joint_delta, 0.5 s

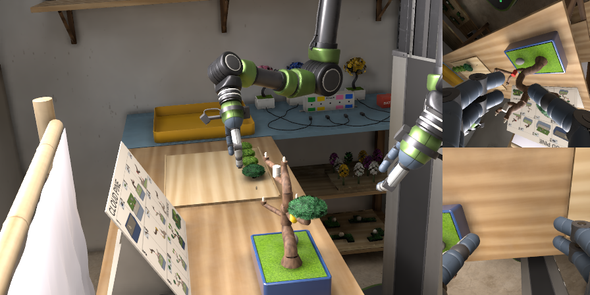R joints -6 2 108 37 -91 125, 477 -106 209, -5 3 -100, -35 -94 -1, 82, tips 0 -50 145, 12 49 146, -12 49 146. L joints 47 4 119 32 -104 -164, 398 381 305, 3 -64 -77, 79 48 -38, 26, tips 0 22 145, 12 -21 147, -12 -21 146. Torso joints 722. Base. Camera 1070 1118 734, -38 -86 -34, -90 43 -6

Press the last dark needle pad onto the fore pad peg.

R706394526537426303501t500500500i500500500m500500500 L499500500499500500499t500500500i500500500m500500500 B500500500
